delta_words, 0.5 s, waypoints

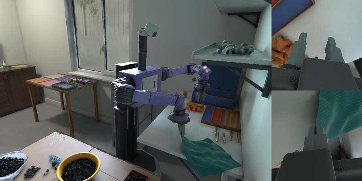R 296 570 862, 20 97 -15, 75 -25 -61, 2. L 496 465 1157, 0 100 0, -97 0 -26, 37. Base. Camera 651, 1 33 94, 100 -2 0

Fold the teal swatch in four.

R left 33 up 5 away 36 cw 3 tipleft 1 open 3 L right 0 tipaway 0 B500500500
